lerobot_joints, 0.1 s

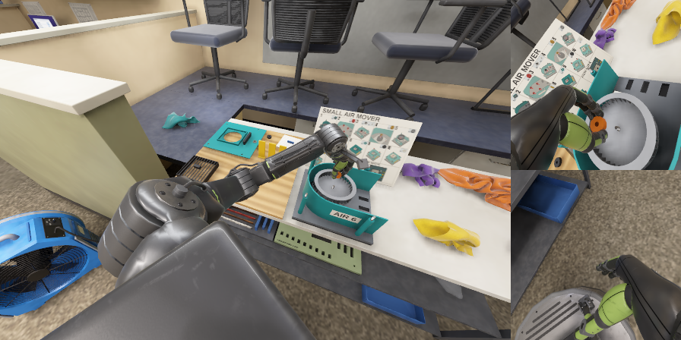R joints -31 14 0 63 85 -17 0, 141 -260 500, 16 70 -69, 54 -65 -53, 96, tips 15 -12 123, 21 106 124, 4 106 125, -13 107 122, -28 104 102. L joints 42 25 -27 90 30 -81 16, 596 201 935, 1 0 -100, -99 17 0, 20, tips 16 -29 125, 24 -63 126, 7 -66 125, -10 -43 56, -22 -42 51. Torso joints 455. Base. Head 50 47. Camera 72 61 1424, 44 53 -73, 77 -64 0
{"right_j1.pos": -31.0, "right_j2.pos": 13.8, "right_j3.pos": 0.5, "right_j4.pos": 63.0, "right_j5.pos": 84.6, "right_j6.pos": -17.1, "right_j7.pos": 0.4, "right_grip.pos": 100, "right_thumb_x.pos": 15.0, "right_thumb_y.pos": -12.1, "right_thumb_z.pos": 123.0, "right_index_x.pos": 21.1, "right_index_y.pos": 105.7, "right_index_z.pos": 124.2, "right_middle_x.pos": 4.0, "right_middle_y.pos": 106.4, "right_middle_z.pos": 125.3, "right_ring_x.pos": -12.5, "right_ring_y.pos": 106.8, "right_ring_z.pos": 121.6, "right_little_x.pos": -28.1, "right_little_y.pos": 104.4, "right_little_z.pos": 102.2, "left_j1.pos": 42.4, "left_j2.pos": 24.8, "left_j3.pos": -26.8, "left_j4.pos": 89.7, "left_j5.pos": 30.0, "left_j6.pos": -81.4, "left_j7.pos": 15.7, "left_grip.pos": 21, "left_thumb_x.pos": 15.8, "left_thumb_y.pos": -29.1, "left_thumb_z.pos": 124.7, "left_index_x.pos": 23.7, "left_index_y.pos": -63.0, "left_index_z.pos": 125.6, "left_middle_x.pos": 6.6, "left_middle_y.pos": -65.8, "left_middle_z.pos": 125.2, "left_ring_x.pos": -10.0, "left_ring_y.pos": -43.3, "left_ring_z.pos": 55.8, "left_little_x.pos": -22.0, "left_little_y.pos": -42.1, "left_little_z.pos": 50.7, "t1.pos": 454.9, "forward.pos": 0.0, "left.pos": 0.0, "turn_left.pos": 0.0, "pan.pos": 50.3, "tilt.pos": 46.6}

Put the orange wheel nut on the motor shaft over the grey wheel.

{"right_j1.pos": -31.0, "right_j2.pos": 13.8, "right_j3.pos": 0.5, "right_j4.pos": 63.0, "right_j5.pos": 84.6, "right_j6.pos": -17.2, "right_j7.pos": 0.4, "right_grip.pos": 100, "right_thumb_x.pos": 14.9, "right_thumb_y.pos": -12.0, "right_thumb_z.pos": 123.1, "right_index_x.pos": 21.1, "right_index_y.pos": 105.6, "right_index_z.pos": 124.3, "right_middle_x.pos": 3.9, "right_middle_y.pos": 106.3, "right_middle_z.pos": 125.3, "right_ring_x.pos": -12.6, "right_ring_y.pos": 106.7, "right_ring_z.pos": 121.6, "right_little_x.pos": -28.2, "right_little_y.pos": 104.3, "right_little_z.pos": 102.2, "left_j1.pos": 40.0, "left_j2.pos": 23.7, "left_j3.pos": -27.8, "left_j4.pos": 87.0, "left_j5.pos": 28.7, "left_j6.pos": -76.2, "left_j7.pos": 14.7, "left_grip.pos": 6, "left_thumb_x.pos": 17.1, "left_thumb_y.pos": -45.0, "left_thumb_z.pos": 119.4, "left_index_x.pos": 23.0, "left_index_y.pos": -55.2, "left_index_z.pos": 122.6, "left_middle_x.pos": 6.2, "left_middle_y.pos": -57.6, "left_middle_z.pos": 122.4, "left_ring_x.pos": -10.4, "left_ring_y.pos": -42.7, "left_ring_z.pos": 56.0, "left_little_x.pos": -21.6, "left_little_y.pos": -42.1, "left_little_z.pos": 50.6, "t1.pos": 454.8, "forward.pos": 0.0, "left.pos": 0.2, "turn_left.pos": 0.0, "pan.pos": 50.2, "tilt.pos": 46.6}
